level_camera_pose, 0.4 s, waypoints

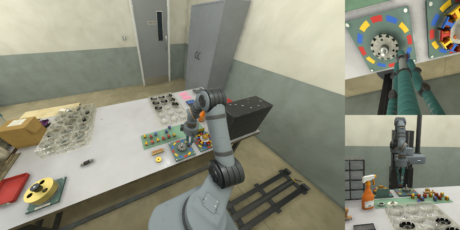R 124 734 540, 0 100 0, 62 1 78, 22. Base. Camera 820, 0 64 77, 100 0 0
R531683385500600500562501578022 B500500500

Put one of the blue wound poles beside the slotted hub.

R531685385498600500562501579000
